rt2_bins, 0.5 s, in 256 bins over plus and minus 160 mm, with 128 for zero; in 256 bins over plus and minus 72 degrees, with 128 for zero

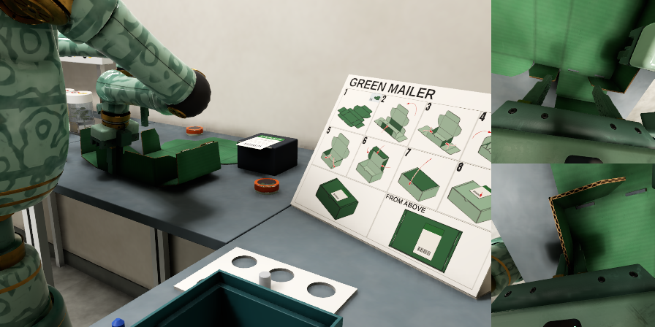R 352 46 16, 1 18 -98, 100 -6 0, 4. L 471 106 99, -1 0 -100, -100 6 1, 78. Base. Camera -390 -905 392, 77 56 -30, 59 -81 -1

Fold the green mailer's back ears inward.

0 128 128 128 128 128 128 239 174 129 103 128 128 128 74 128 128 128
